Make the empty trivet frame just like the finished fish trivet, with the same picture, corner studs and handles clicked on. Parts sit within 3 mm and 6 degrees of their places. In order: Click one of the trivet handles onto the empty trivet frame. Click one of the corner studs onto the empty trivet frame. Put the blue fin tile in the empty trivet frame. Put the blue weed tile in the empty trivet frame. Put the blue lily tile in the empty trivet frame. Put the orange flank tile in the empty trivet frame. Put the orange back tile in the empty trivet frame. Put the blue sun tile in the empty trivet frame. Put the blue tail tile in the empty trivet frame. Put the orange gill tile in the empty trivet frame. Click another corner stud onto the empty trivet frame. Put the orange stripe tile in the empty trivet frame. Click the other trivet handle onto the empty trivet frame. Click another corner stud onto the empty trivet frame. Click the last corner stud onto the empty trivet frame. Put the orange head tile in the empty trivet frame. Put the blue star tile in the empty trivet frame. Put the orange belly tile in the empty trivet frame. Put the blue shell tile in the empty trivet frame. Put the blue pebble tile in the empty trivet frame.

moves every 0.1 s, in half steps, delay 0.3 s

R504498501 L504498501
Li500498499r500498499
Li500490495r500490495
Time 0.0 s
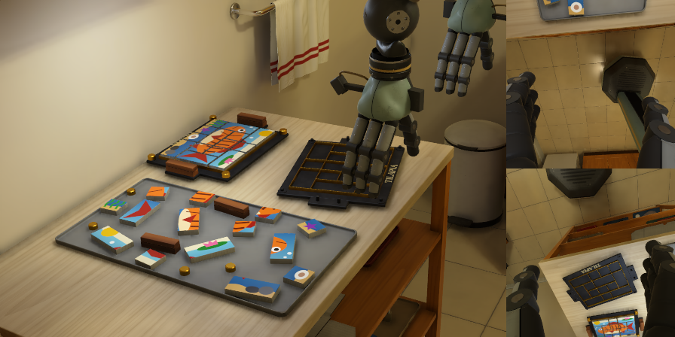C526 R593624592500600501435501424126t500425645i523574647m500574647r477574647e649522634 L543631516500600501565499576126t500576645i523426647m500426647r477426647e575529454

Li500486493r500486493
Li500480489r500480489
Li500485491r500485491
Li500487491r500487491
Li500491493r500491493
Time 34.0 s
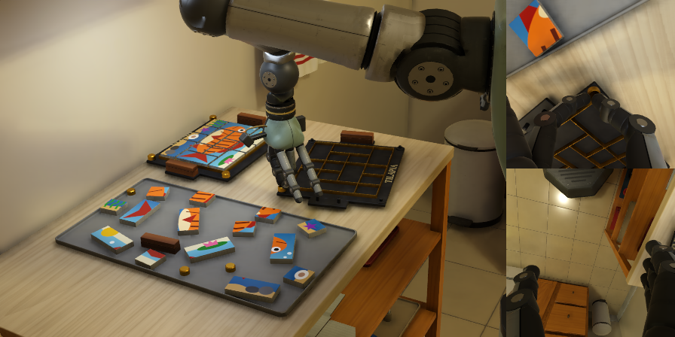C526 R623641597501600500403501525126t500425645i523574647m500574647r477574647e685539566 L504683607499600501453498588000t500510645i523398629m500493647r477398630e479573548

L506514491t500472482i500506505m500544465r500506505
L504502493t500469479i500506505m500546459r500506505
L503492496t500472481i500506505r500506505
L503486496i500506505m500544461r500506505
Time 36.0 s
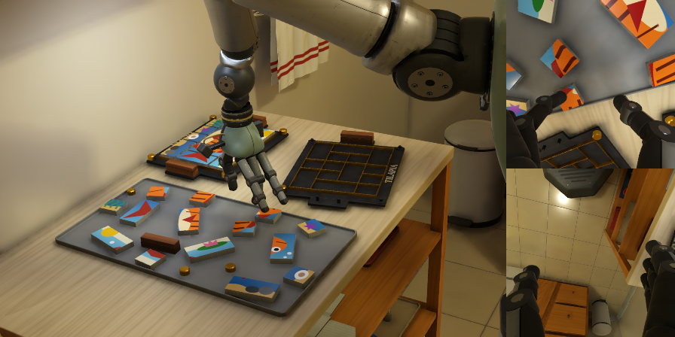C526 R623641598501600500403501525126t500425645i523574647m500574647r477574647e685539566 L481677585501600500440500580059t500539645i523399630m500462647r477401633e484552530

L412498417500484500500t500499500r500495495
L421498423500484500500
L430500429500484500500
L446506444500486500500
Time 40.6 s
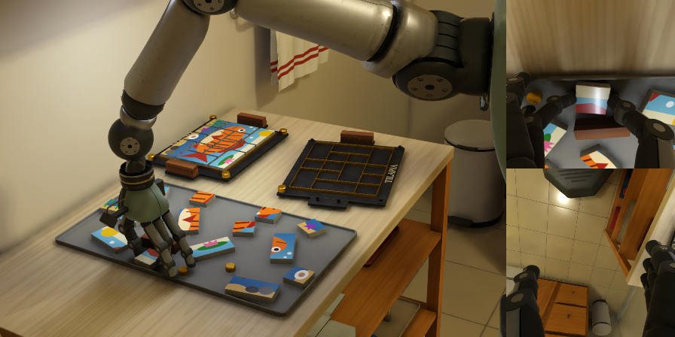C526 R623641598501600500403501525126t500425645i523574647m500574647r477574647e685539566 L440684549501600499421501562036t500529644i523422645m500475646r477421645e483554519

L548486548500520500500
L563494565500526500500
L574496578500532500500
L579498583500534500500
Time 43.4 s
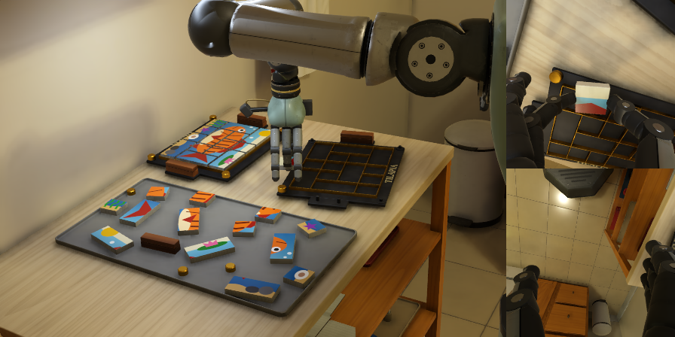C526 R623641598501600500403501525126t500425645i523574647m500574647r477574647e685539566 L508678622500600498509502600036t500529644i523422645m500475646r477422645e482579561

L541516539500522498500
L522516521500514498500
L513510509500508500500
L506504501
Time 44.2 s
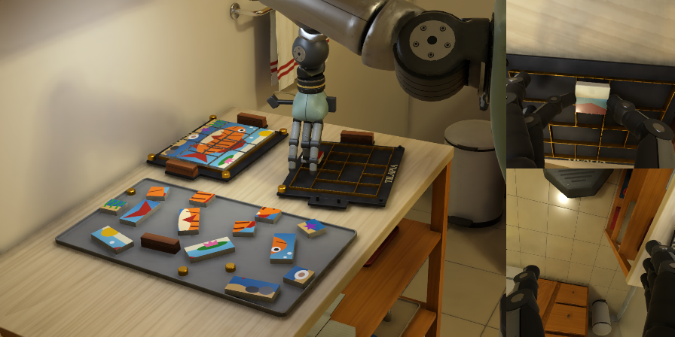C526 R623641598501600500403501525126t500425645i523574647m500574647r477574647e685539566 L521682635499600498532503595036t500529644i523422645m500475646r477422645e497567579

L503504496502500500500
L503510496504500501500
L501510496504502499500
L501506496
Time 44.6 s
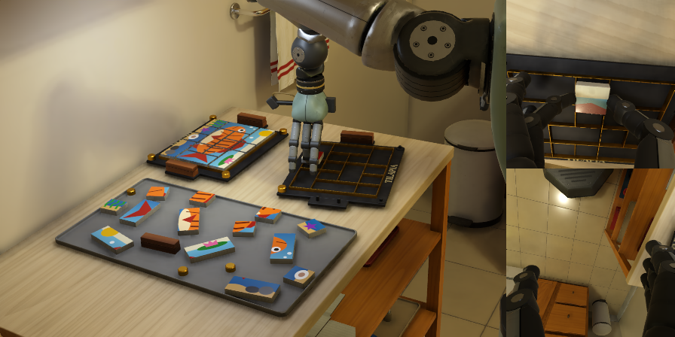C526 R623641598501600500403501525126t500425645i523574647m500574647r477574647e685539566 L521682635500600499531501595036t500529644i523422645m500475646r477422645e496568579

hold
L503500496
hold
hold
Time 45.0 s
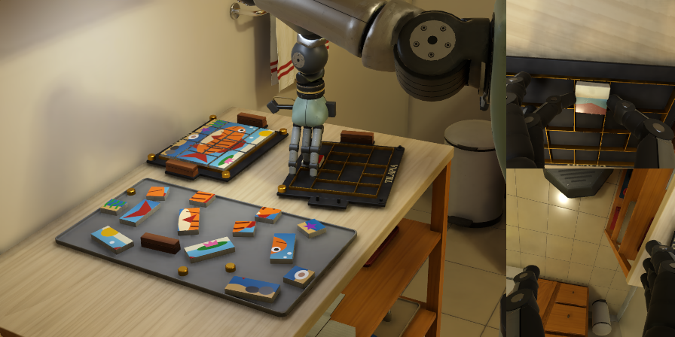C526 R623641598501600500403501525126t500425645i523574647m500574647r477574647e685539566 L521684635500600501532499595036t500529644i523422645m500475646r477422645e495569578

hold
L499498496t500494499m500509497
Lt500498500m500503499
Lt500501500m500499500
hold
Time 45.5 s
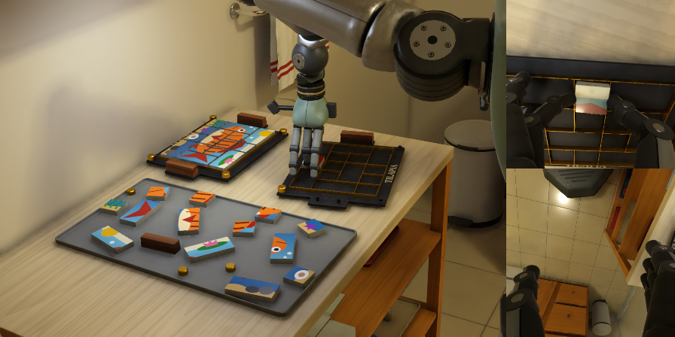C526 R623641598501600500403501525126t500425645i523574647m500574647r477574647e685539566 L521684635500600501532499595036t500529644i523422645m500475646r477422645e495569578

Lt500501500
Lt500501500m500499500
L501482496t500503500i500498499m500497500r500498499
L501468496t500508500i500491496m500492500r500491495
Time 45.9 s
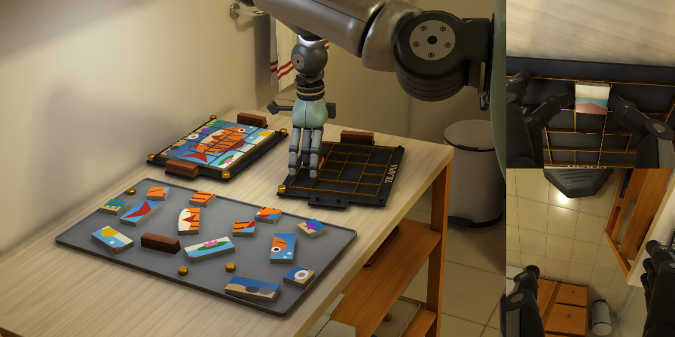C526 R623641598501600500403501525126t500425645i523574647m500574647r477574647e685539566 L521685635500600501532499595040t500531645i523422645m500474646r477422645e495569578

L493462495t500509500i500487493m500490500r500486492
L478464489t500506500i500486492r500486492
L454476483i500487491r500488492
L433490477500502500500i500489492r500490493
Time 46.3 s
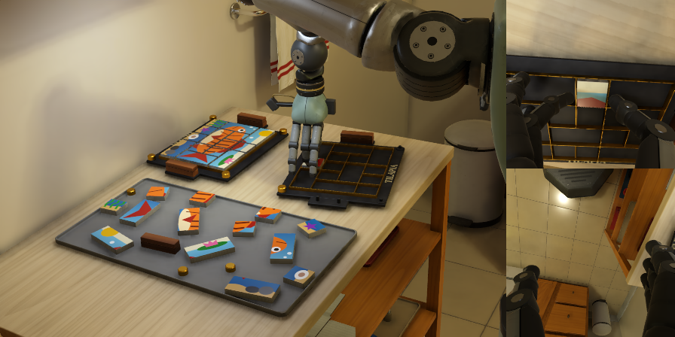C526 R623641598501600500403501525126t500425645i523574647m500574647r477574647e685539566 L521680635500600501532499595048t500535645i523417643m500469646r477417643e493568576

L422496472i500491493r500492494
L416498469500502502500r500494495e461550450
L419498468500502502500e465558450
L428498472500502502500e481524464
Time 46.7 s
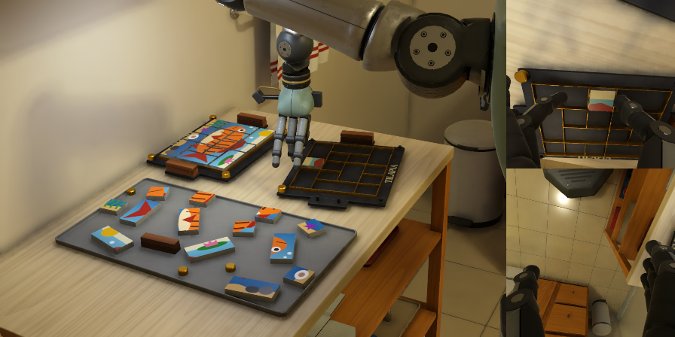C526 R623641598501600500403501525126t500425645i523574647m500574647r477574647e685539566 L509677631501600501533499594058t500539645i523402633m500463646r477402633e486572566

L434498473500502502500r500499499e496478479
L432494472500502502500e502456482
L417496465498502500500
L398498460498504500500
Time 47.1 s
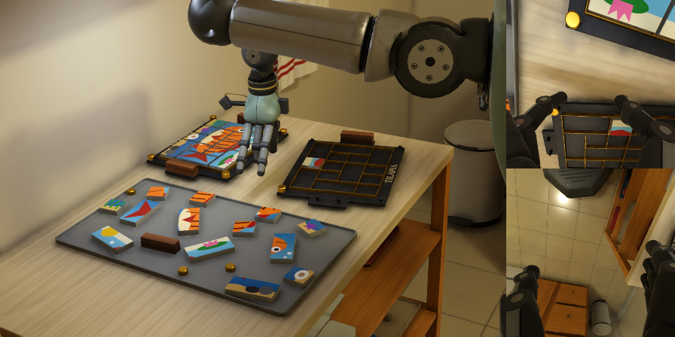C526 R623641598501600500403501525126t500425645i523574647m500574647r477574647e686539566 L492677626500600501535499594058t500539645i523398630m500463646r477398629e481577557

L386500457
L384500457500502500500
L386498459500504500500
L386496459500504502500
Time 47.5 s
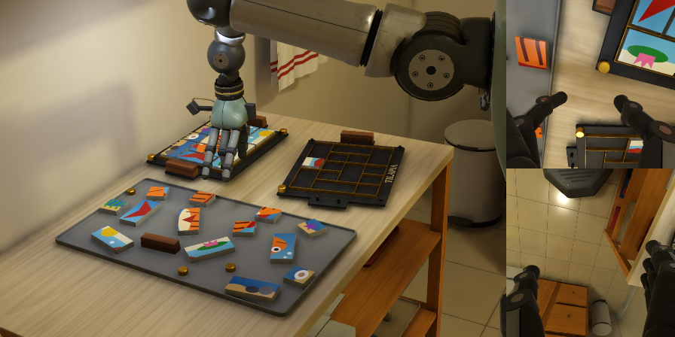C526 R623641598501600500403501525126t500425645i523574647m500574647r477574647e686539566 L472677619500600499537501593058t500539645i523398630m500463646r477398629e481569552

L388496460
L384498459500502502500
L396500461500504500500
L411500466
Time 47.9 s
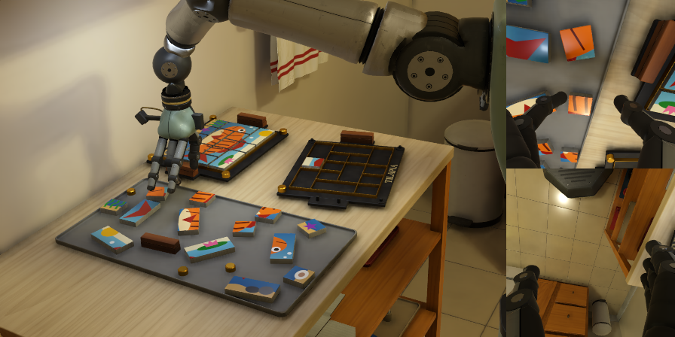C526 R623641598501600500403501525126t500425645i523574647m500574647r477574647e686539566 L446676610500600499540501592058t500539645i523398630m500463646r477398629e481569553

L424502473502502502500
L441508478
L459510482500502502500
L474512485
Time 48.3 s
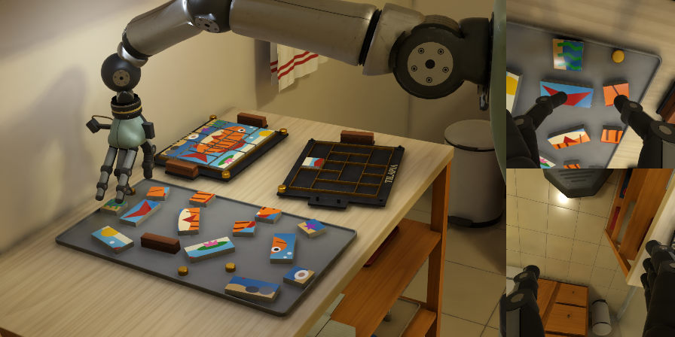C526 R623641598501600500403501525126t500425645i523574647m500574647r477574647e686539566 L426677603500600498542501591058t500539645i523398630m500463646r477398629e482575557

L489508492
L499502496
hold
hold
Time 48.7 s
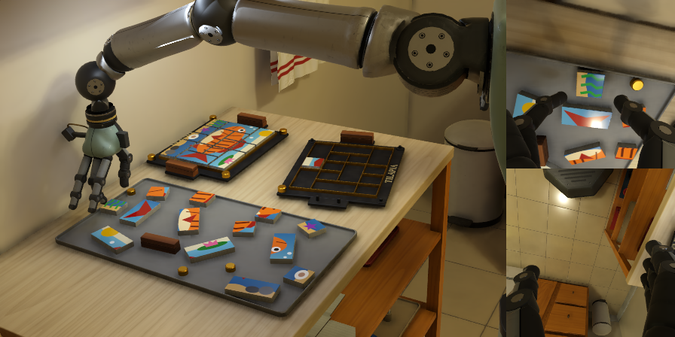C526 R623641598501600500403501525126t500425645i523574647m500574647r477574647e686539566 L415680600499600498543502590058t500539645i523398630m500463646r477398629e482582562

hold
hold
L505496493
hold
hold
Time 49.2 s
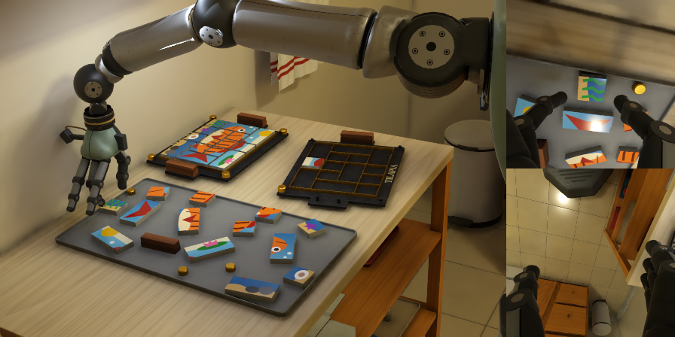C526 R623641598501600500403501525126t500425645i523574647m500574647r477574647e686539566 L414680600499600498543502590058t500539645i523398630m500463646r477398629e483582562

hold
L509514496t500497500m500503500
L511530494t500494500m500506500
L509530494t500490500m500509500
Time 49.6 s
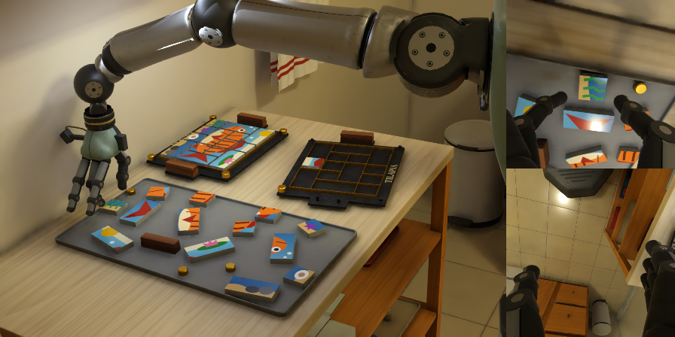C526 R623641598501600500403501525126t500425645i523574647m500574647r477574647e686539566 L415680599499600498543502590058t500539645i523398630m500463646r477398629e482582562

L507520495t500488500m500511500
L505508497t500499500m500502500
L505502497t500495499i500502502m500507499r500502502
Lt500493498i500506505m500512497r500505504
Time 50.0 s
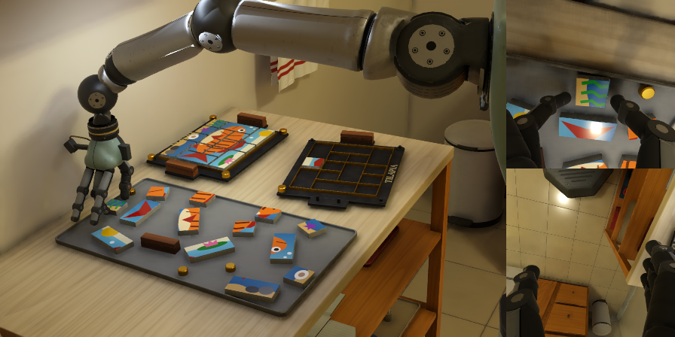C526 R623641598501600500403501525126t500425645i523574647m500574647r477574647e686539566 L416686599499600498543502590042t500531645i523398630m500471646r477398629e482584562

L503498494t500491498m500513497r500506505
Lt500491498i500506505m500512497r500506505
Li500506505r500506505
Li500507505r500507505
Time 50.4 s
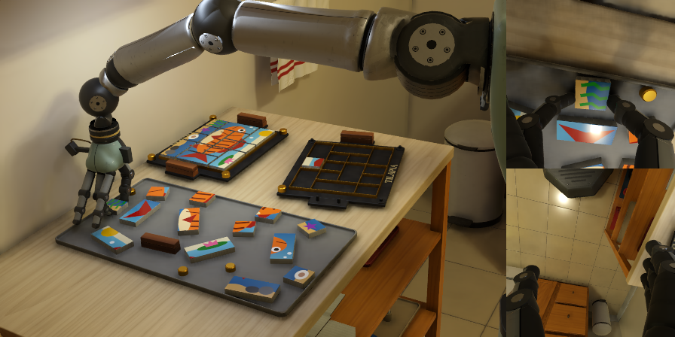C526 R623641598501600500403501525126t500425645i523574647m500574647r477574647e686539566 L416687599499600499543502590037t500529644i523402633m500475646r477402632e482585562

Li500507505r500507504
L503494494r500507504
L505482495i500505503r500507504
L507466497t500491498i500503502r500507504
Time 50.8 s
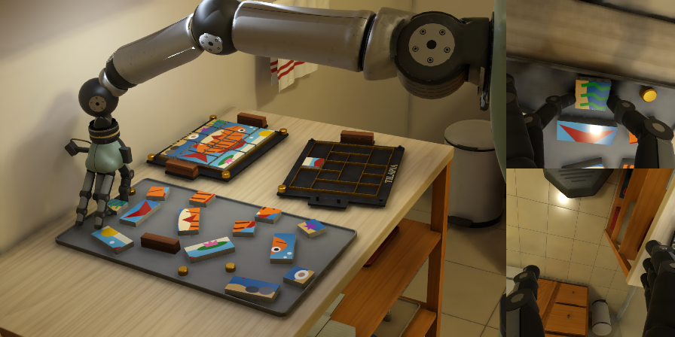C526 R623641598501600500403501525126t500425645i523574647m500574647r477574647e686539566 L416687599499600499543502590036t500529644i523409638m500475646r477408637e482585562

L515454499502498500500r500507504
L527452497500492500500i500502501r500506503
L538466495500488500500i500501500r500506503
L544484494500486500500
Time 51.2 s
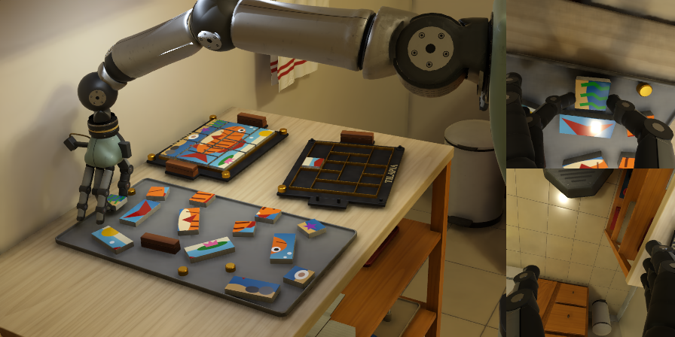C526 R623641598501600500403501525126t500425645i523574647m500574647r477574647e686539566 L417681599499600499542502591036t500528644i523413641m500475646r477417642e482581560

L545494497500484500500i500502501
L551496498500482500500i500504502
L580496497498474500500e501458465
L609494497498464500500
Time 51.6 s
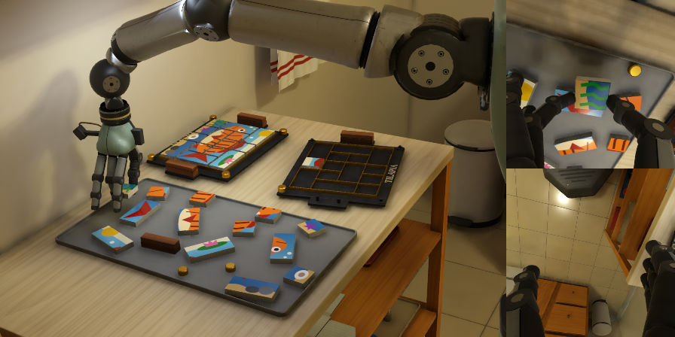C526 R623641598501600500403501525126t500425645i523574647m500574647r477574647e686539566 L425677600499600499532501595036t500528644i523415642m500475646r477422645e480575553

L625494498498458500500i500503501
L630496501500456500500
L632498502500454500500
L634500502500452498500i500502501
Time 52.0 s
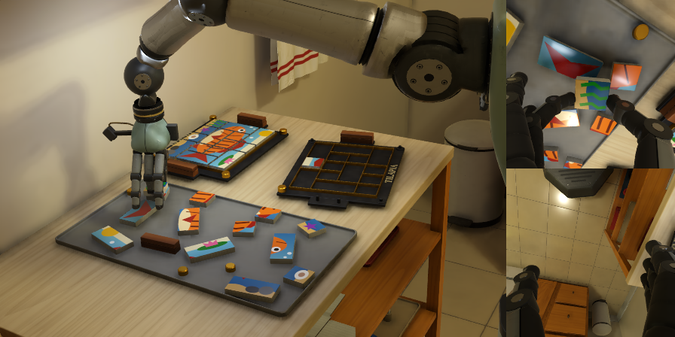C526 R623641598501600500403501525126t500425645i523574647m500574647r477574647e686539566 L443677600499600498512502599036t500528644i523419644m500475646r477422645e480568546

L632498502498454498500
L632498504498454500500
L630498503500454500500
L630496503500454500500
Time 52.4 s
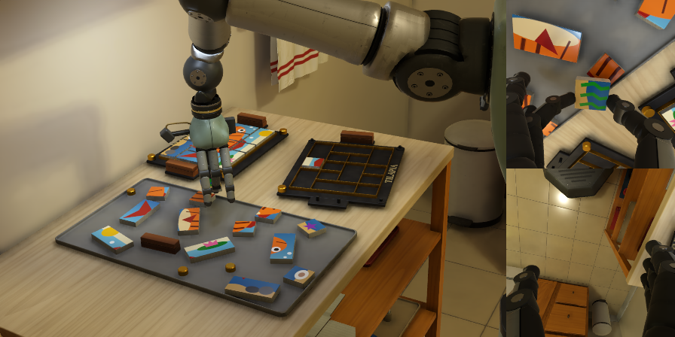C526 R623641598501600500403501525126t500425645i523574647m500574647r477574647e685539566 L475677601500600498472501596036t500528644i523422645m500475646r477422645e480564538

L630496501500452500500e491550527
L630498501500452500500e492570541
L630498503500454500500
L627498505500454500500
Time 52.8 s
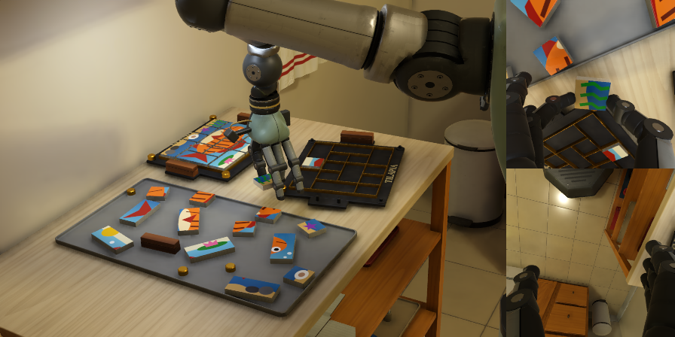C526 R623641598501600500403501525126t500425645i523574647m500574647r477574647e685539566 L504677602500600499441501581036t500528644i523422645m500475646r477422645e478572542

L591498504500466500500
L544496503500482500500
L519498498500492498500
L505498495500490498500e500500500
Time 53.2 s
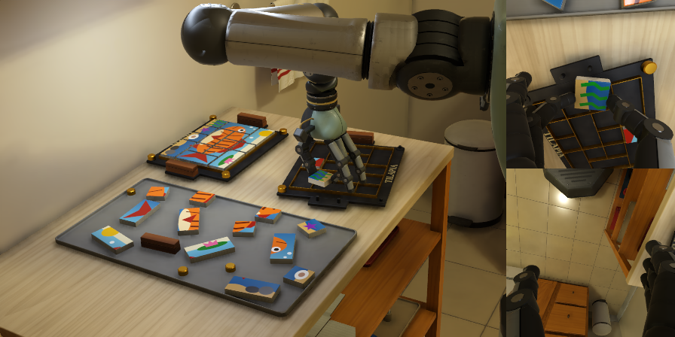C526 R623641598501600500403501525126t500425645i523574647m500574647r477574647e685539566 L528677603501600499420501560036t500528644i523422645m500475646r477422645e478586552

L497496495502486500500e498492498
L506496499502490502500e501508504
Re500502502 L529500500498498500500e508468522
L535502499498498500500e550326559
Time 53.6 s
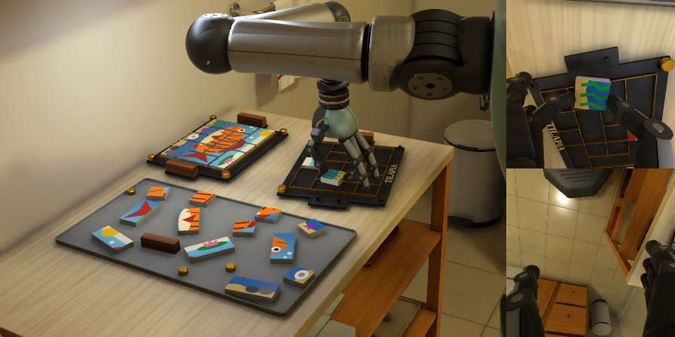C526 R623641598501600500403501525126t500425645i523574647m500574647r477574647e685539566 L531677603502600499415502553036t500528644i523422645m500475646r477422645e479591555

L539500499498498500500e556316566
L556496503498500500500e563336582
L573500504496504497500e564378588
L575506504496502497500e561414583
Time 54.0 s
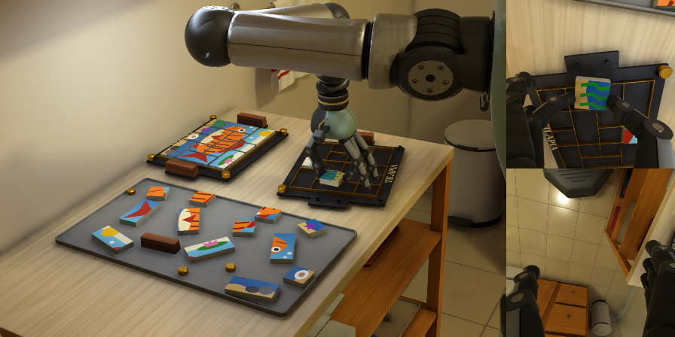C526 R623641598501600500403501525126t500425645i523574647m500574647r477574647e685539566 L529677603500600501411500545036t500528644i523422645m500475646r477422645e479582554

L563506500496500497500e548448565
L537506497498492498500e522486533
L535510497500482498500e518502532
L540514496500478498500
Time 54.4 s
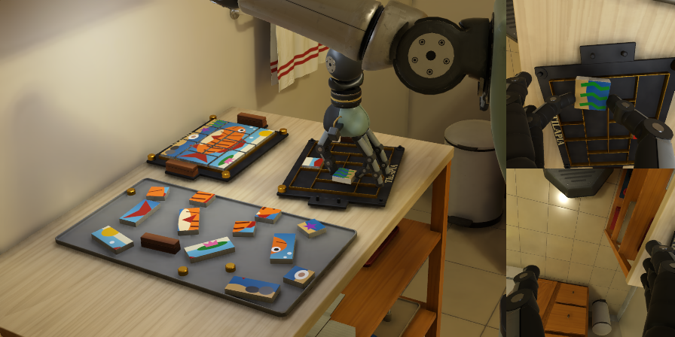C526 R623641598501600500403501525126t500425645i523574647m500574647r477574647e685539566 L539677604501600499411501545036t500528644i523422645m500474646r477422645e487566565

L531514496500484500500
L521510498502492500500
hold
hold
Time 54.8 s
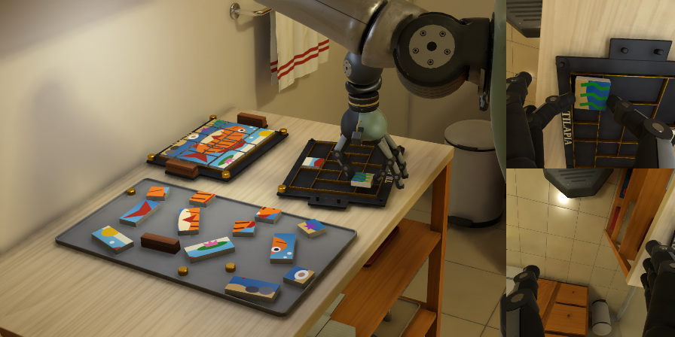C526 R623641598501600500403501525126t500425645i523574647m500574647r477574647e685539566 L548680604501600499405502532036t500528644i523422645m500475646r477422645e495564575

hold
hold
hold
L500500500
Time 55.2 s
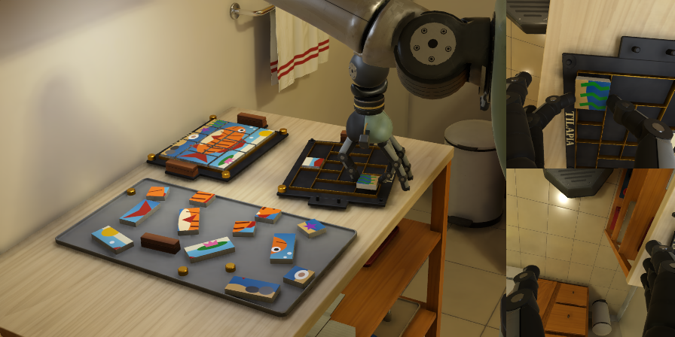C526 R623641598501600500403501525126t500425645i523574647m500574647r477574647e685539566 L549681604502600500405502531036t500528644i523422645m500475646r477422645e495564576

L498500500
hold
hold
hold
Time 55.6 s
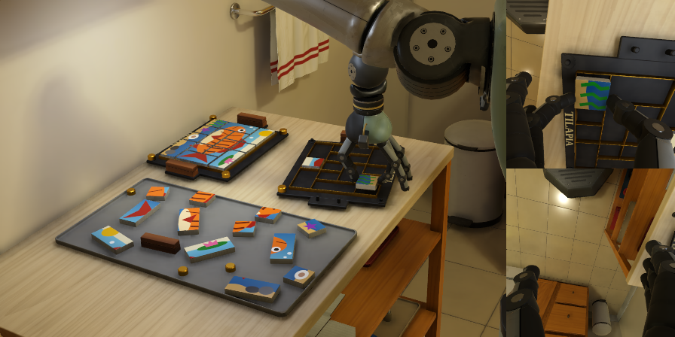C526 R623641598501600500403501525126t500425645i523574647m500574647r477574647e685539566 L548682604502600500405502531036t500528644i523422645m500475646r477422645e495564576

L502504498501498504500
L504510501501496506500
L504512499
L504508499502500502500
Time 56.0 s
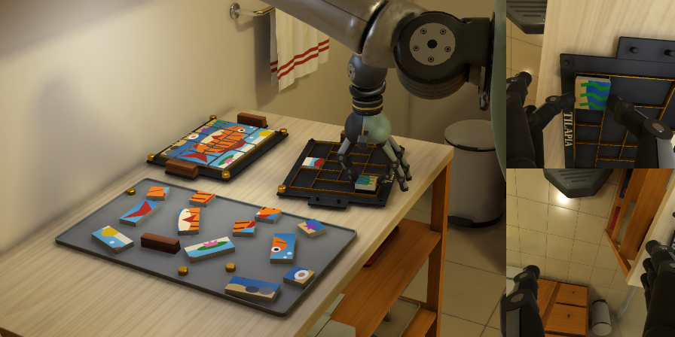C526 R623641598501600500403501525126t500425645i523574647m500574647r477574647e685539566 L548682604501600500405501531036t500528644i523422645m500475646r477422645e496564577

hold
hold
hold
L500498498
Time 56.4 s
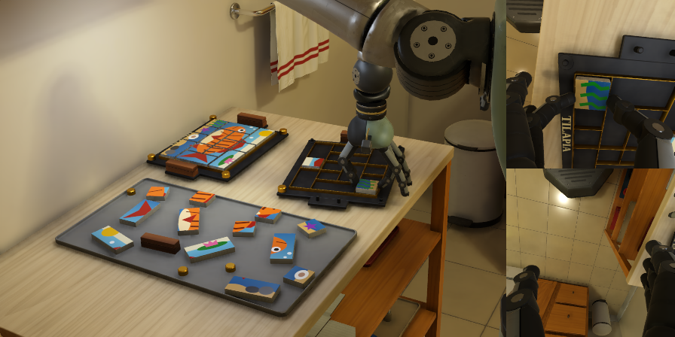C526 R623641598501600500403501525126t500425645i523574647m500574647r477574647e685539566 L549684604498600500405498530036t500528644i523422645m500475646r477422645e499563580

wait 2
L500500498t500494499m500509498
Lt500498500m500503500
Lt500501500m500499500
hold
